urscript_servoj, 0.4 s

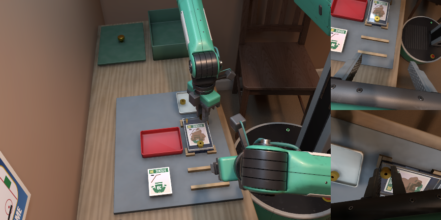R joints 76 -1 -107 83 -103 72 -115, 491 128 852, 0 -1 -100, -39 92 -1, 19. L joints 11 57 -1 98 -84 98 -78, 489 425 986, -3 -61 -79, -100 6 -1, 90. Torso joints 726. Camera 680 830 1603, -7 -71 -70, -99 15 -6
servoj([1.3225, -0.0228, -1.8739, 1.4412, -1.7961, 1.2564, -2.0055]) # right
rq_move(210) # right
servoj([0.1893, 0.9882, -0.0257, 1.7181, -1.4692, 1.7102, -1.3622]) # left
rq_move(46) # left
set_torso([0.726])

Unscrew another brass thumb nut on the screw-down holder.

servoj([1.3514, -0.0310, -1.9088, 1.4457, -1.7698, 1.2208, -2.5607]) # right
rq_move(175) # right
